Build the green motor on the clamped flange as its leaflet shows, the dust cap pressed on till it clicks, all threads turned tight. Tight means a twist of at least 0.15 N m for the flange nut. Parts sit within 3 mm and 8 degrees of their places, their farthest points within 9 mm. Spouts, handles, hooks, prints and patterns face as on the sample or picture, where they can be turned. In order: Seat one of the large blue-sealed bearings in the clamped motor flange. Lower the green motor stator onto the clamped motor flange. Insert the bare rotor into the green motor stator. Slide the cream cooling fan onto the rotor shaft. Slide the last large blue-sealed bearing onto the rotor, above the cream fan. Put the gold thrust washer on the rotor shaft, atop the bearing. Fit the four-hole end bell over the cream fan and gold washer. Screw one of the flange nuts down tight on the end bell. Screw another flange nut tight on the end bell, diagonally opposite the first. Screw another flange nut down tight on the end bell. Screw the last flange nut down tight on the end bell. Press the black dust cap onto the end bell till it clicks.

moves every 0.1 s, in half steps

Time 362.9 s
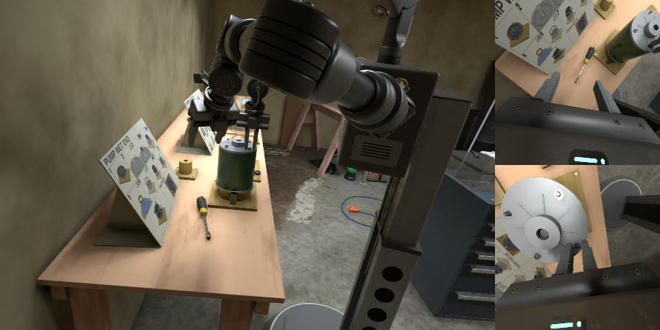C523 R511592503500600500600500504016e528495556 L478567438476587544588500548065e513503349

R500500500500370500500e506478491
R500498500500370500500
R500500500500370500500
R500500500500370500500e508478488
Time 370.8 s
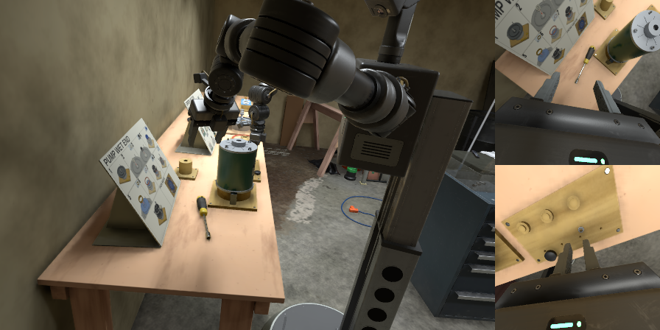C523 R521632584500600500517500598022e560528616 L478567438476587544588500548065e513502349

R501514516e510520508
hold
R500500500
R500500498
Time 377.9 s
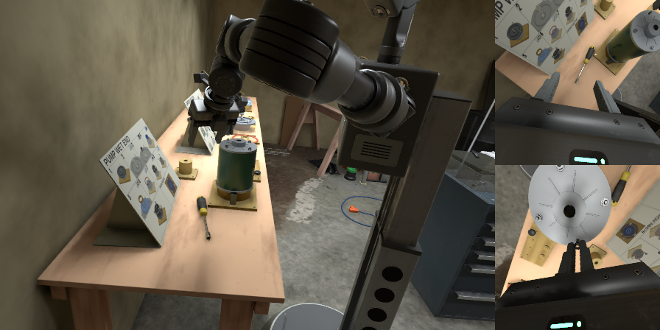C523 R490587524500600500431500428010e531491564 L478567438476587544588500548065e513502349

R500500500500500500497
R500500500500500500497
R500502500500500500497
R502510500500500500497
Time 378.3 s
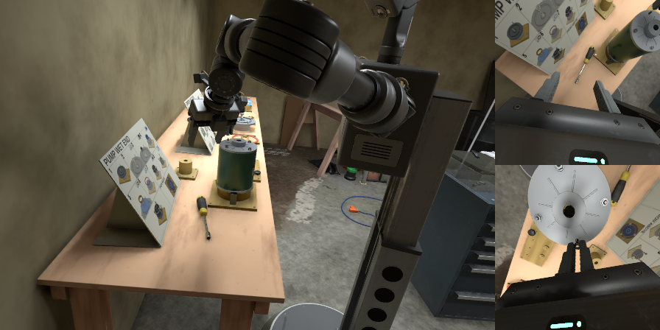C523 R490587524500600500431500428010e531491564 L478567438476587544588500548065e513502349

R502518502500500500497
R502522502500500500497
R500518500500500500497
R500514500500500500497
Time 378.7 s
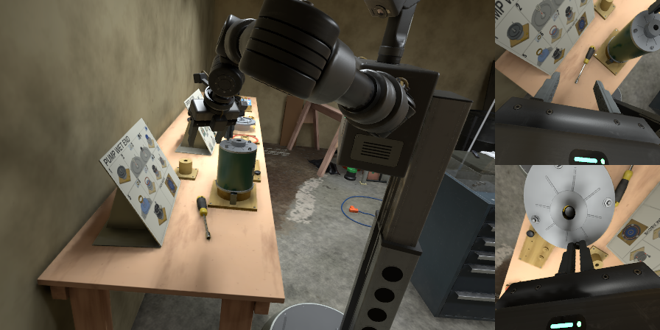C523 R490590524500600500431500428010e530493564 L478567438476587544588500548065e513502349

R500510500500500500497
R500508500500500502497
R500504500500500502497
R500504500500500500500
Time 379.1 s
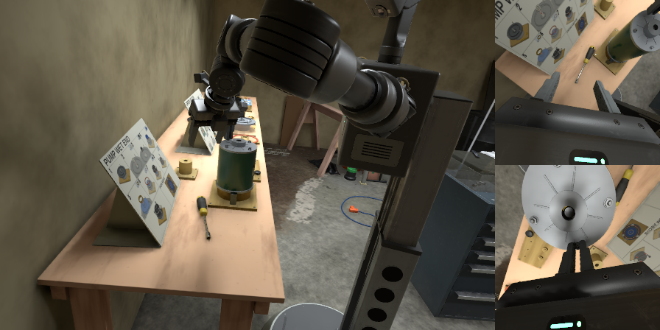C523 R490591524499600500431500428010e530494564 L478567438476587544588500548065e513502349

hold
hold
R500504500500544500500
R500504500500588500500
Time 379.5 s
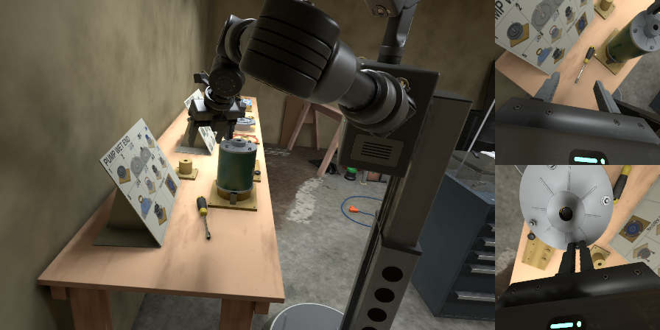C523 R490591524500600500421500439010e530494564 L478567438476587544588500548065e513502349

R500504500500618500500
R500504500500622500500
R500504500500624500500
R500504500500624500500
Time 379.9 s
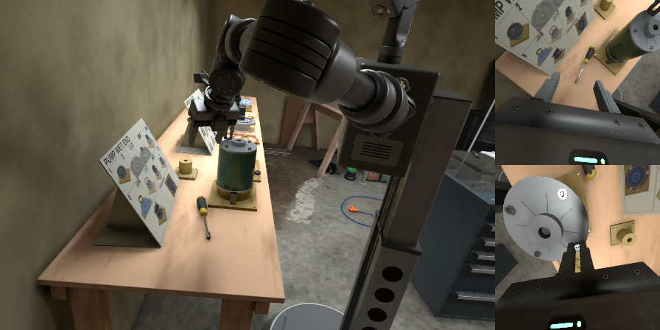C523 R490591524500600500400500502010e529499567 L478567438476587544588500548065e513502349

R500504500500626500500e498518509
R500504500500624500500e501504504
R500502500500624500500
R500502500500624500500e500500500
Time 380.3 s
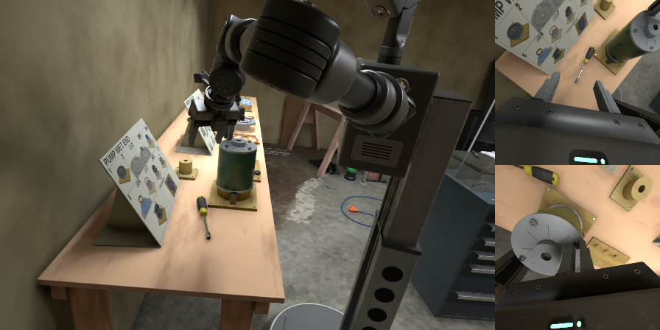C523 R490591524500600501439500579010e529501567 L478567438476587544588500548065e513503349

R500502500500626500500
R500502500500624500500e500498500
R502502500500624500500e500500500
R502502500500622500500
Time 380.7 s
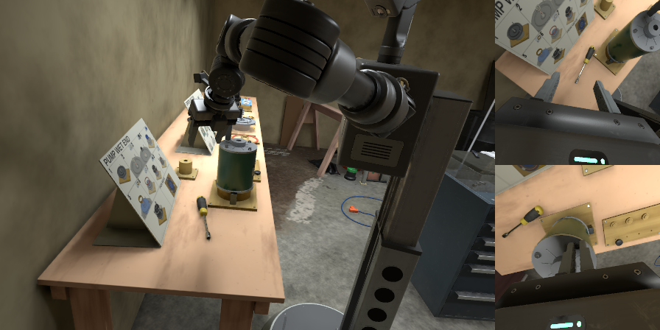C523 R490591524500600500514500599010e529501567 L478567438476587544588500548065e513502349

R502502500500622500500e500500500
R502502500500622500500
R502502500500624500500e502494498
R502502500500622500500
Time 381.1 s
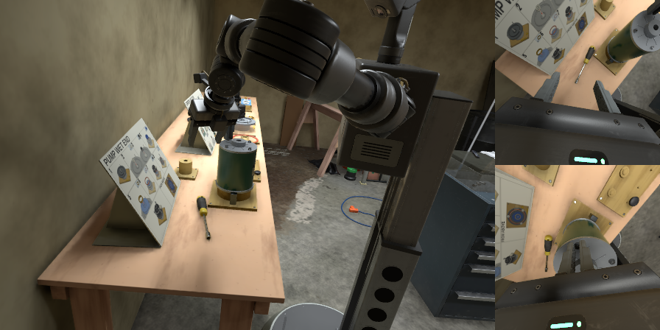C523 R490592524500600500581500559010e529502568 L478567438476587544588500548065e513502349

R502502500500622500500e500498498
R500502500500624498500e500500500
R500502500500624498500
R500502500500624500500e500500500
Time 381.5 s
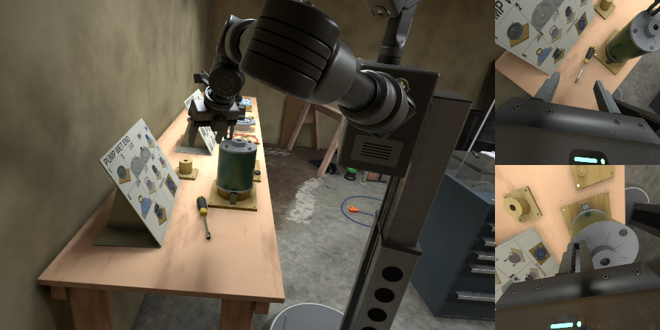C523 R490592524500600500599500484010e529502568 L478567438476587544588500548065e513503349

R500500500500622500500
R500500500500622500500e502494500
R500500500500624500500e500502502
R500500500500622500500e502494498
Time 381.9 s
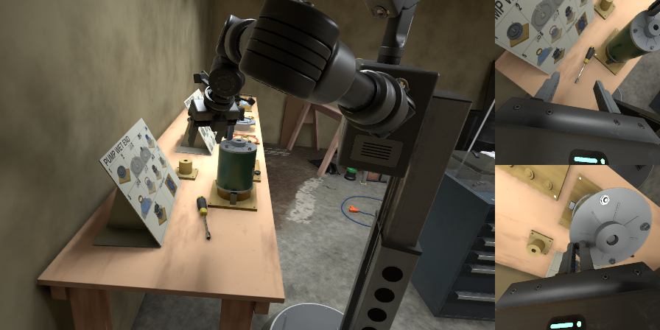C523 R490592524500600500558500418010e529502568 L478567438476587544588500548065e513503349

R500500500500624500500e500500500
R500500500500614500500
R500500500500578500500
hold
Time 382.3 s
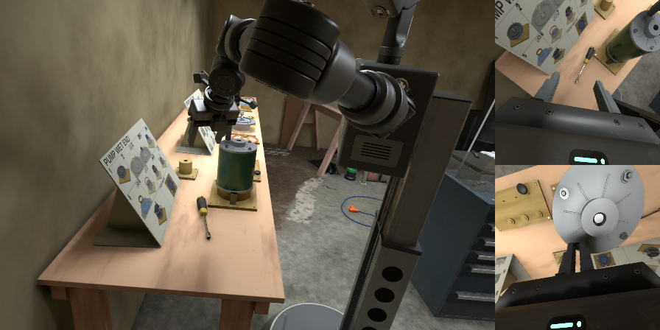C523 R490592524500600500499500400010e528503568 L478567438476587544588500548065e513503349

R500500500500508500500
hold
hold
R500500500500500500507
hold
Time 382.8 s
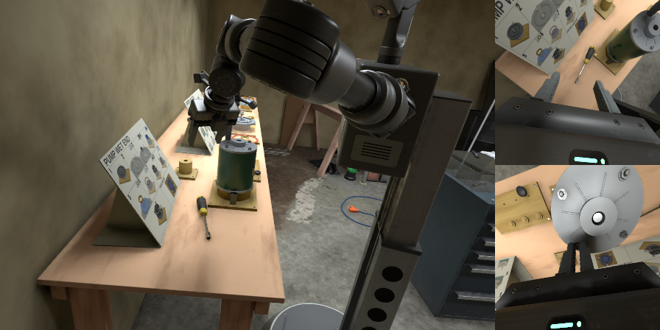C523 R490592524500600500497500400014e528503568 L478567438476587544588500548065e513503349

hold
hold
R502500500500476500500
R502500500500430500500e503482493
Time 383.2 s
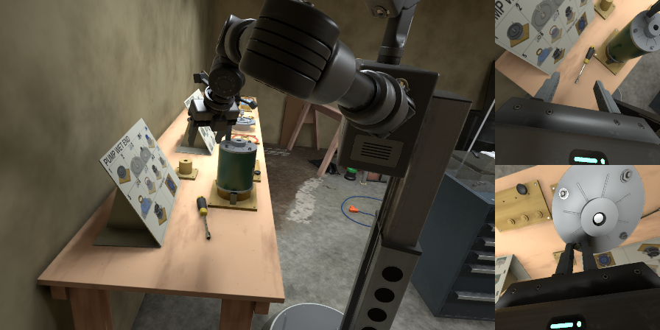C523 R490592524500600500506500400017e528503568 L478567438476587544588500548065e513503349

R500500500500392500500
R500498500500374500500
R502500500500372500500e505474487
R500498500500370500500
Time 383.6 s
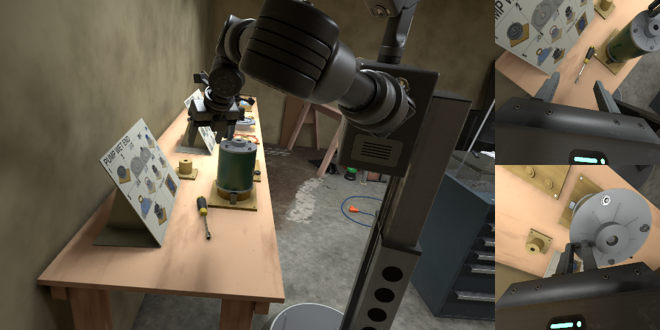C523 R490592524500600500575500434017e529498566 L478567438476587544588500548065e513502349

R500500500500370500500
R500498500500370500500e507470484
R502500502500370500500
R500498502500368500500
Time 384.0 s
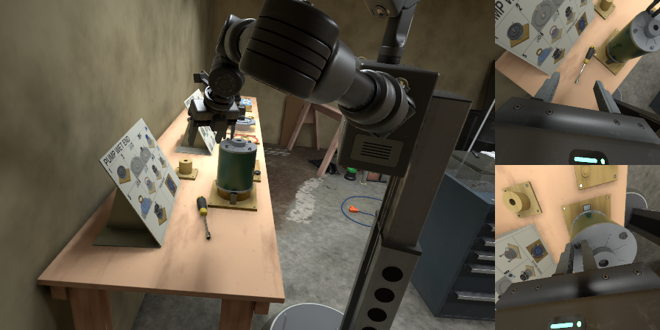C523 R490592524500600500599500512017e530493563 L478567438476587544588500548065e513502349

R500500500500370500500e508472480
R500500500500370500500e505482487
R500500500500370500500
R502500500498370498500e500500502
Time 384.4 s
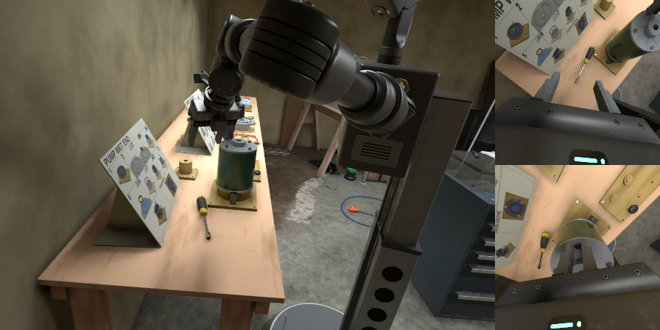C523 R490592524500600500557500582017e531489560 L478567438476587544588500548065e513503349

R500500500500372500500
R500500502500372500500e499504504
R500500502500370500500e498504502
R500500500498370500500e499506506
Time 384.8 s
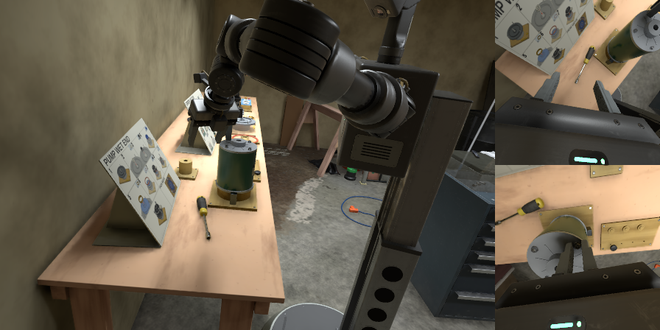C523 R490592524500600500478500597017e531490560 L478567438476587544588500548065e513503349

R500500500498370500500e500498500
R500500500500370500500e502496498
R502498500500370500500e498502500
R502500500500370500500
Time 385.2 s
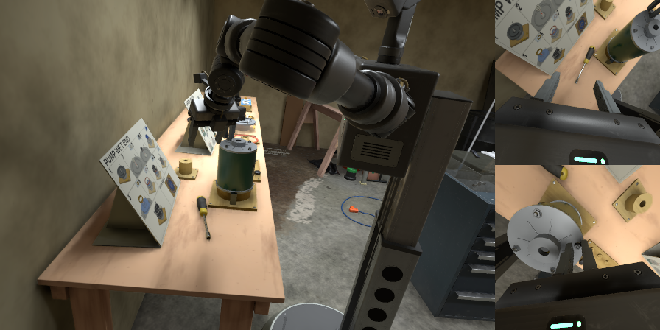C523 R490592524500600500413500549017e531489560 L478567438476587544588500548065e513503349

R500500500500370500500e500500502
R500500500500370500500e502498498
R500500500500370500500e499506504
R500498500500372500500
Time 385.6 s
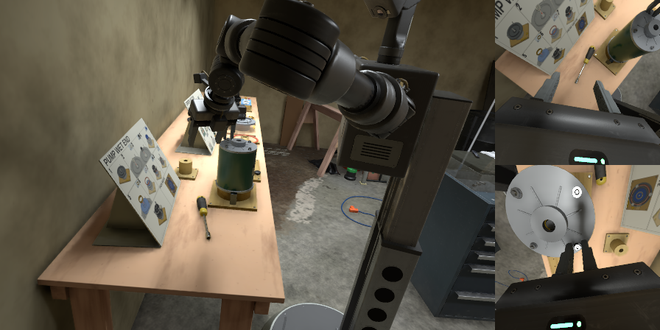C523 R490592524500600500405500468017e531489560 L478567438476587544588500548065e513503349

R500500500500370500500
R500500500500370500500
R500500500500394500500
R500498500500440500500
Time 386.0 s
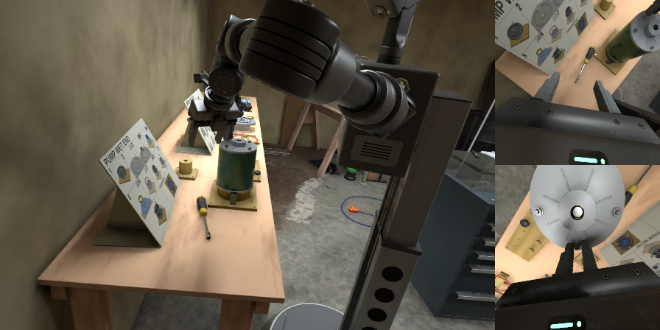C523 R490592524500600500448500414017e532486557 L478567438476587544588500548065e513503349

hold
hold
R502500502500500500491
hold
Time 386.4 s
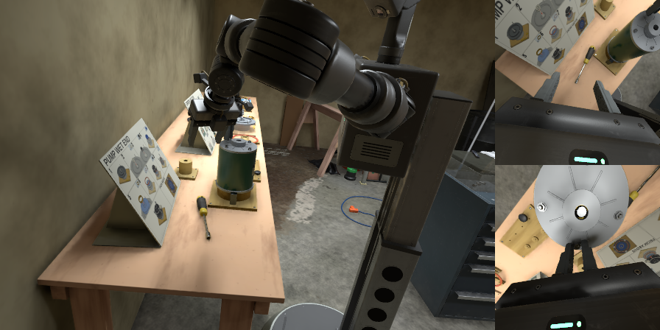C523 R490592524500600500457500410017e532486557 L478567438476587544588500548065e513503349

hold
R500500500
hold
hold
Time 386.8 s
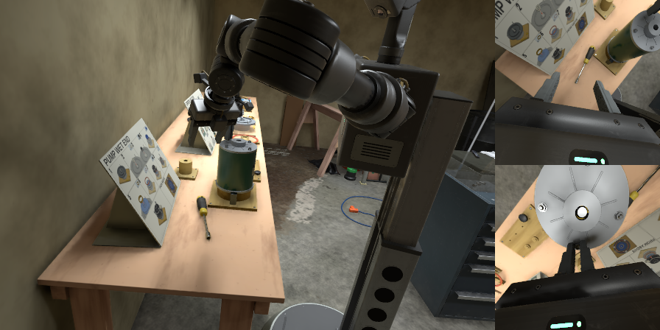C523 R491591524500600500457500410011e532486557 L478567438476587544588500548065e513503349

hold
hold
R500500500500526500496
R500502500500570500500
R500502500500608500500
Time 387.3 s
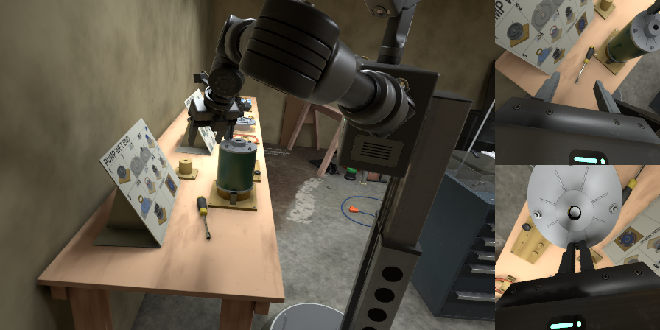C523 R490591524500600501434500425010e532487558 L478567438476587544588500548065e513503349

R500502500498626500500
R500502500498630500500
R500502500500630500500
R500502500500628500500
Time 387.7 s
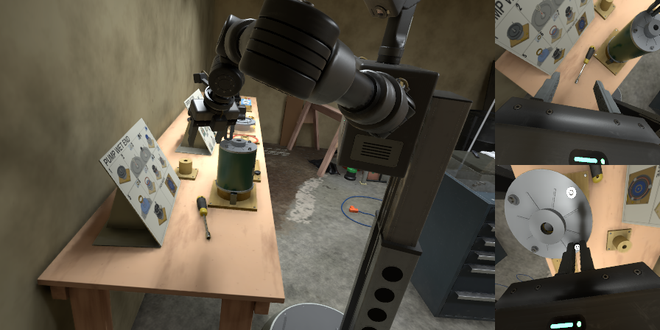C523 R490592524500600500400500497010e531492562 L478567438476587544588500548065e513503349

R500502500500630500500
R500502500500630500500e495524515
R500502502500630500500
R502502502500628500500
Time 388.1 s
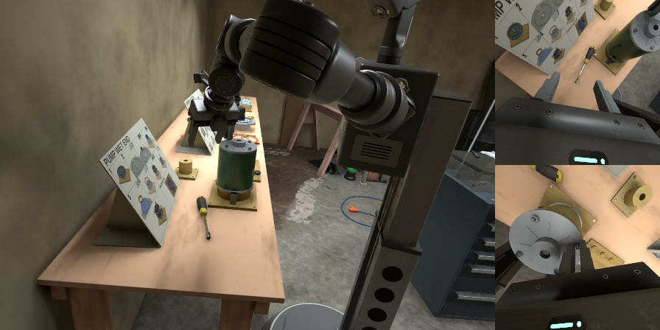C523 R490592524500600500431500573010e529497565 L478567438476587544588500548065e513503349

R502502500500628500500
R502502500500630500500
R502502500500632500500e495520505
R502502500500630500500e498506502
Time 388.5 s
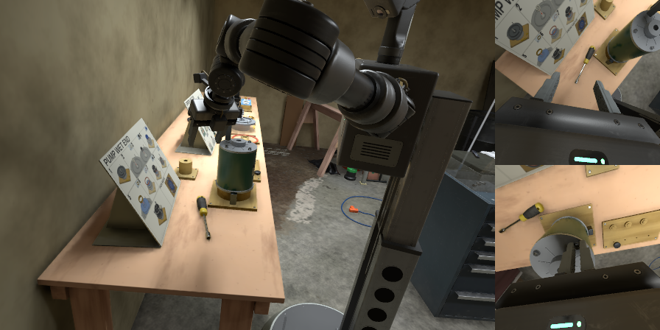C523 R490592524500600500508500600010e529502568 L478567439476587544588500548065e513503349

R502502500500630500500e500498500
R502502500500628500500e500500500
R502502500500628498500e500502500
R502502500500630498500e500500498
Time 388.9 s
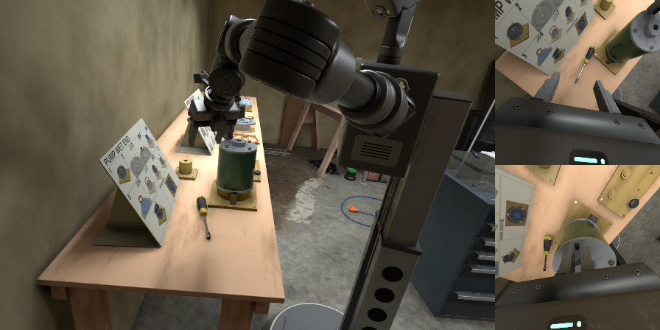C523 R490592524500600500572500569010e529501568 L478567438476587544588500548065e513503349

R502502498500630500500
R502502498500630500500e500498498
R502502498500628500500
R502502498500630498500e502494498
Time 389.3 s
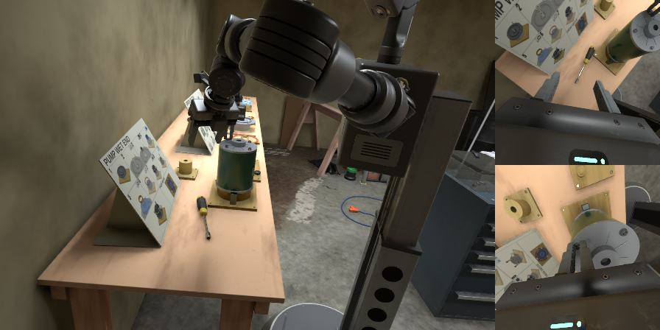C523 R490592524500600500598500482010e529501568 L478567438476587544588500548065e513502349

R502502498500628500500
R502502498500630500500e500500500
R500502498500630500500e500502502
R500502498498630500500
